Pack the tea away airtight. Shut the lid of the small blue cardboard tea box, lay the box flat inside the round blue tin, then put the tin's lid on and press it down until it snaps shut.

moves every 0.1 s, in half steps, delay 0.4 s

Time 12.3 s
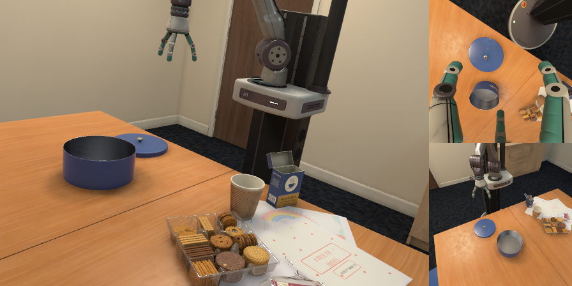C519 R471540574499600500577500436119t500431623i559534623m441534623e523461584

hold
R505502498500504500500
R514508493500510500500
R528516482500520500500
R541522472500530500500
R558530462500540500500
R572540455500550500500
R582546449499554502500
R585546446499554502500
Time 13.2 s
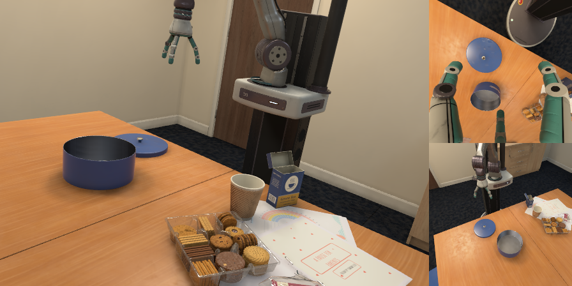C519 R475542572499600500571500429119t500431623i559534623m441534623e525460583

R587546447500550500500
R585548446498548499500
R585548446498546499500
R586548444498544499500
R586548444498540499500
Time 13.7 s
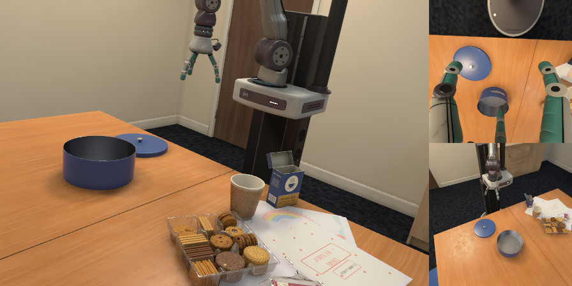C519 R494553559498600499535500406119t500431623i559534623m441534623e532458579

R586548444498538499500
R586548444498538499500
R588548445498538499500
R585546446498538499500
R582546447498538499500
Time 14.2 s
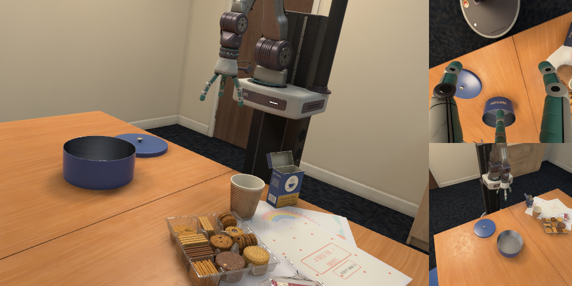C519 R513564547498600498500498400119t500431623i559534623m441534623e536459570

R573540453498534499500
R557532464498528499500
R539520476498520499500
R524512484498512499500
R515508491498506499500
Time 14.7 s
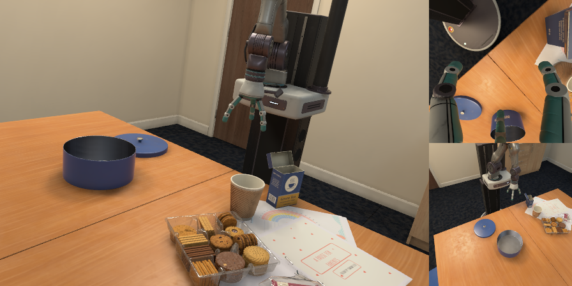C519 R536577531499600498465498407119t500431623i559534623m441534623e541465553

R506504496498504499500
R503502499
hold
hold
hold
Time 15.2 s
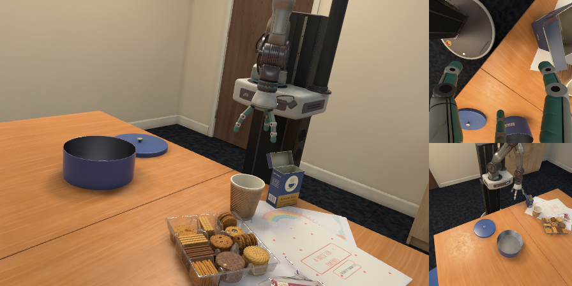C519 R544581526499600497453497412119t500431623i559534623m441534623e547469545

hold
hold
R497498503
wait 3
R498516499
R499536497500498500500
R500552496
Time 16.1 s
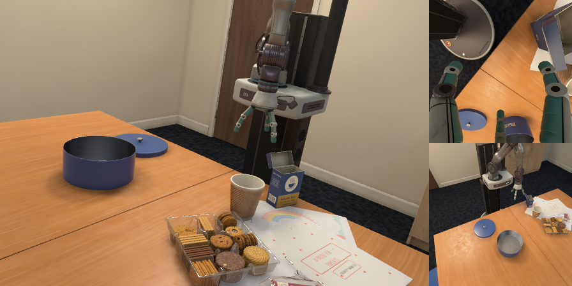C519 R544581526499600497452497412119t500431623i559534623m441534623e547469545

R501556494500496500500
R500550496
R499538497
R499516497
R502498496
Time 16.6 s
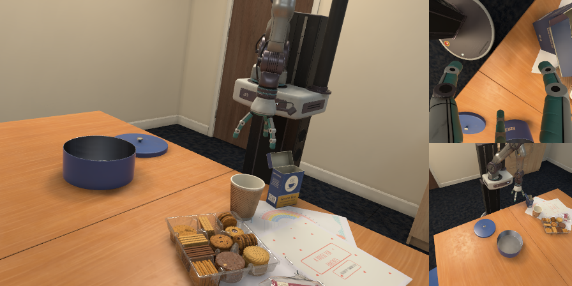C519 R544587526499600497453497412119t500431623i559534623m441534623e546474539

R505484493
R507478490
R508474486
R511472485
R512472483
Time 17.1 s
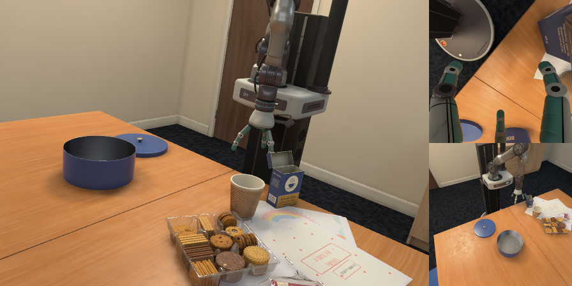C519 R544595524499600497454497411119t500431623i559534623m441534623e546481533

R512474483
R511476481
R513478481
R513484480498500499500
R514490478
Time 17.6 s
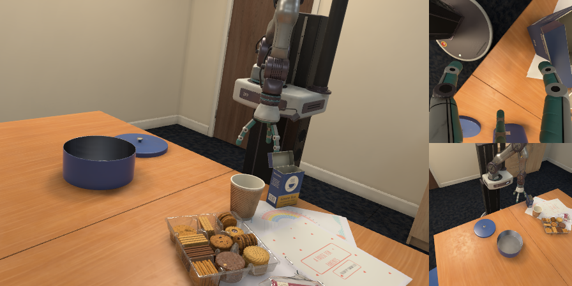C519 R547589521500600497454497411119t500431623i559534623m441534623e549476537

R516498474
R517502472
R518506475
R514510478
R512514483
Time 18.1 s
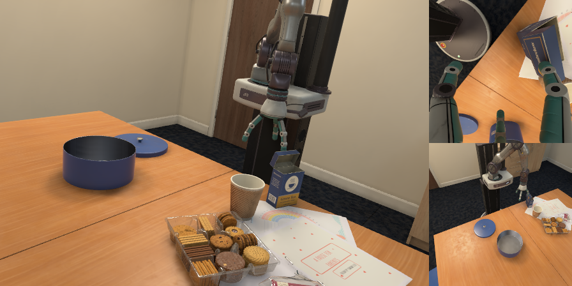C519 R551584515500600497454497411119t500431623i559534623m441534623e552474539

R507516488
R504516495
R500516500
R499510502
R497502501
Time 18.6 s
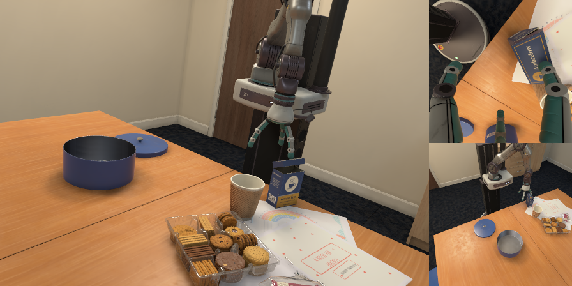C519 R555586509500600497454497411119t500431623i559534623m441534623e554477535

R497488501
R501476498
R513480481
R527492457503498499500
R542502435504498500500
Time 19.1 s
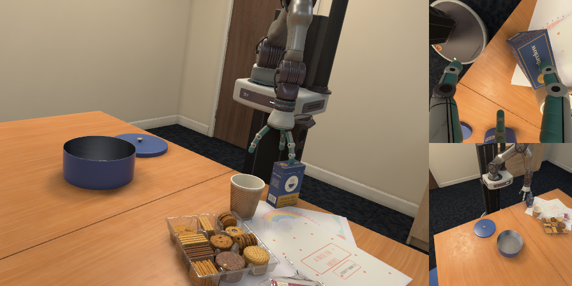C519 R555589508500600496454497411119t500431623i560534623m441534623e555480533

R550502426504500500500
R544502434
R533502451502500501500
R517502471
R507500488
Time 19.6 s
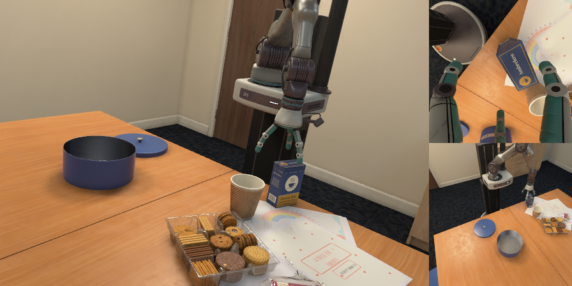C519 R559586502500600498455498411119t500431623i560534623m441534623e558481532

R501498498498500499500
hold
R499500502
hold
hold
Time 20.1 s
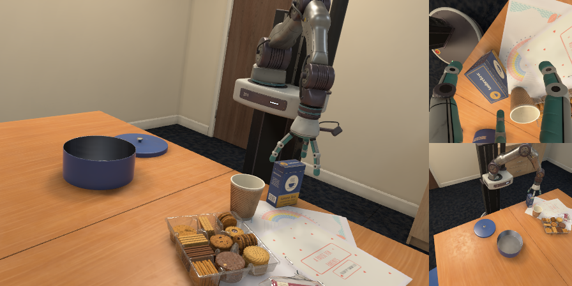C519 R567587489500600501454500411119t500431623i560534623m441534623e562488528

R499518502
R500536500
R502548501
R502542501500498500500
R499526502
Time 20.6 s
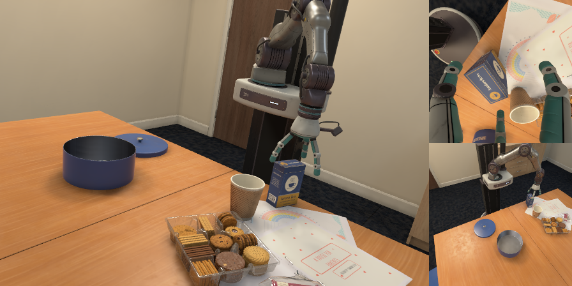C519 R567587489500600500454500411119t500431623i560534623m441534623e562488528

hold
R498500504
hold
hold
Rt500511500i490494500m510494500
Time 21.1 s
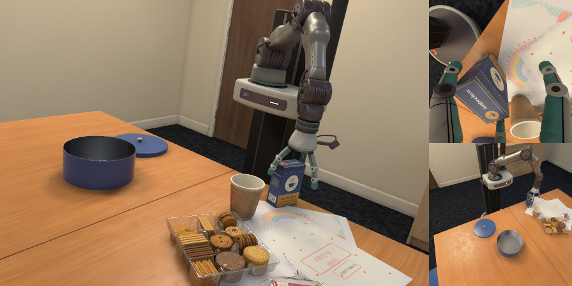C519 R568596488500600500455500411119t500431623i560534623m441534623e563494524

Rt500512500
Rt500511500i491495500m509495500
Rt500507499i491495499m509495499
Rt500506500i496498500m503498500
Rt500503500i496498500m503498500
Rt500496501i497498501m503498501
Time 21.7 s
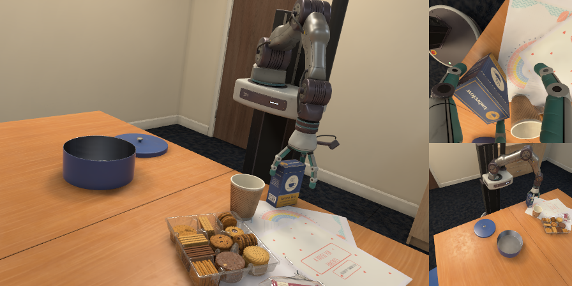C519 R568596489500600500455500411106t500440624i552530624m449530624e563494524

Rt500501501i491495500m511494500
Rt500508501i485492500m516491500
Rt500512501i486492499
R499486502498502499500t500515500i486492498m518489498
R499462502496504498500i492495498
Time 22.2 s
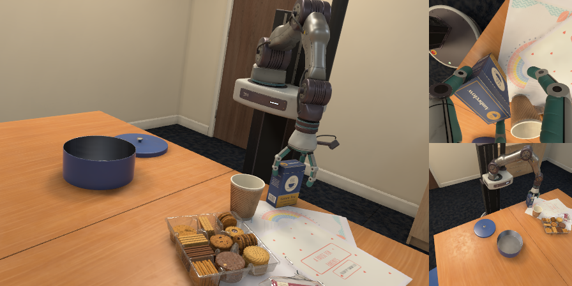C519 R568596489500600500455500411093t500445623i544526623m454527623e563494524

R481440503492510499500t500510500i500500499m514491499
R452430505487522499500t500507500i506503501m511493499
R420440508486534498500t500505501i508505502m509494500
R397460509486540498500t500504501i507504501m508494500
R385476508487542499500i506503500m507495500
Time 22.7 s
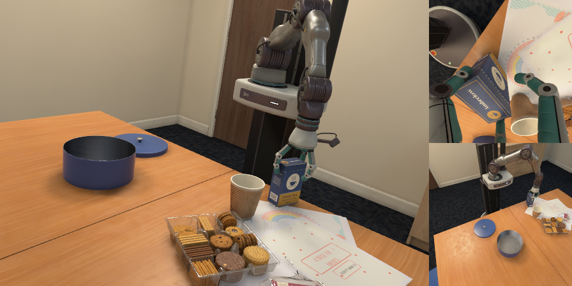C519 R568593488500600499454499411076t500446623i526515622m456525623e563492525

R380480508487544499500t500504500i505503500m506495500
R378482509487544501500t500504500m505496500
R377482511487544501500t500503500m505496500
R377482511487544501500i502501500m505496500
R377482511486542502500m505496500
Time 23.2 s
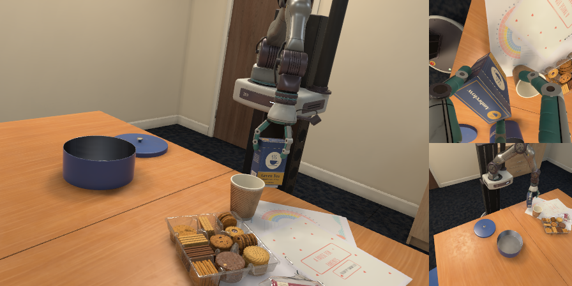C519 R549581490499599487431490428084t500445623i534520623m455526623e551480533

R375482511486542502500
R374482512485540504500t500503501m504497501
R374482512485540504500m505497501
R374482512485538504500m505496501
R374482512487536505500t500507501i496498500m509494500
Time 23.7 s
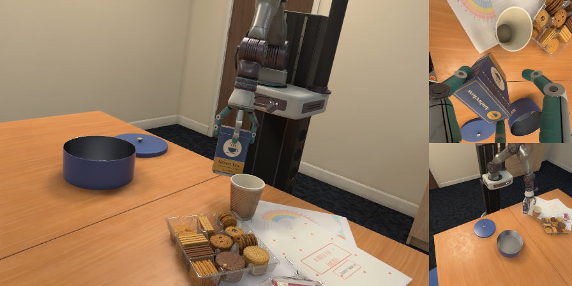C519 R519576492492597478410483460087t500445623i538522623m455526623e536477539

R376482513487534505500t500510501i493496500m511492500
R376482513486534507500i493496499m512491499
R377482511486532507500t500508501i497498500m511492500
R377482511486530507500t500506500i501501500m508493500
R376482513486530507500t500505500i504502500m507494500
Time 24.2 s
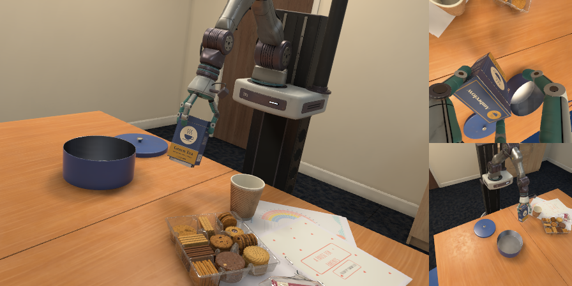C519 R490572494480594471403478495087t500445623i538522623m455526623e524478544

R378482514485530509500t500504500i504502500m505495500
R381484513485528509500i504502500m505495500
R386490511488524508500t500503500m505496500
R396500509490520507500i502501500m505496500
R415512509494514504500t500503501i502501500m505496500
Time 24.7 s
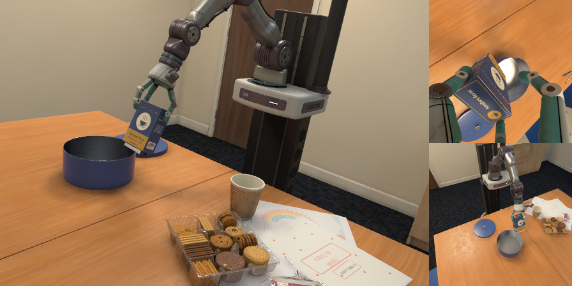C519 R460567496468589468406474524083t500445623i534519623m456526623e512484547

R435520509497510503500t500503501m505497500
R458518506m504497500
R479510504m504497500
R492504503m505497500
R498500504499500502500i499500500m505496500
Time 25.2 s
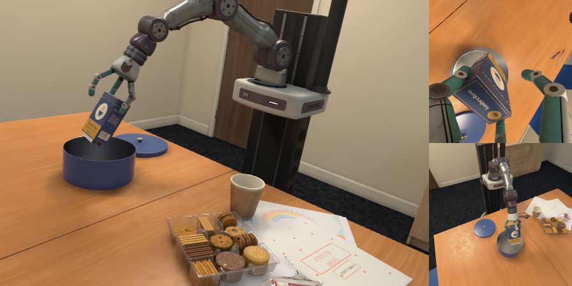C519 R433566498457585468414473544086t500444622i537522623m455526623e501497549

Rt500505500i498499500m506495500
Rm506495500
Rt500505501m506495501
Rt500504501i501500500m505495501
Rt500503501m505496501
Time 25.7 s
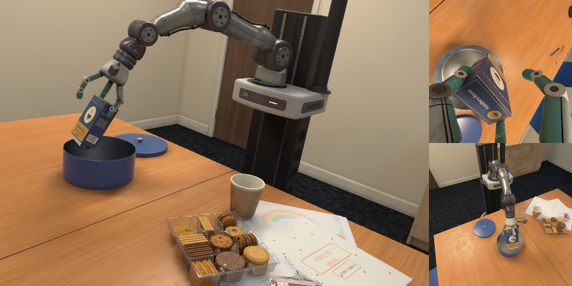C519 R428569499456584469415473546087t500444623i538522623m455526623e497504548

Rm505496500
Ri501501500m505496500
R503498503m505496500
Rm505496500
Rm505496500
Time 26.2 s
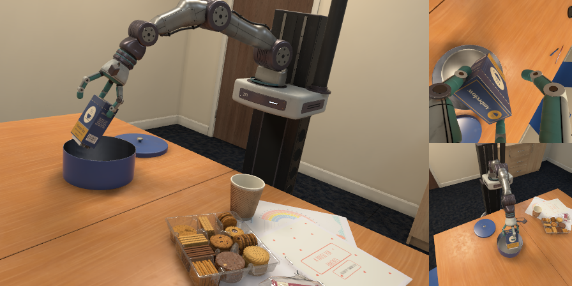C519 R427569499456584468416473546086t500445623i537521623m455526623e497503548

Rt500505500i499500500m505495500
R499504502i498499500m506495500
R499524502m506495500
R498548504m506495500
R497570503499500502500t500504501i501500500m505495500
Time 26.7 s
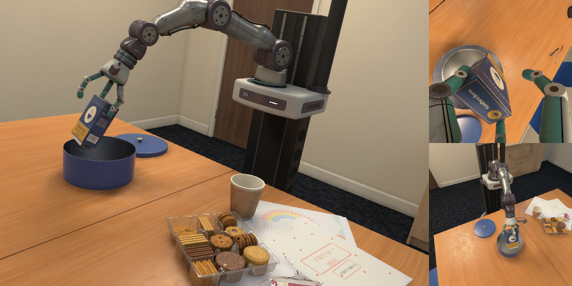C519 R428569499456584468416472546087t500444623i538522623m456526623e498503549

R497582503t500503501m505496500
R497578503497502501500i502501500m504496501
R498564504
R508550508
R516542514500500500500m505496500
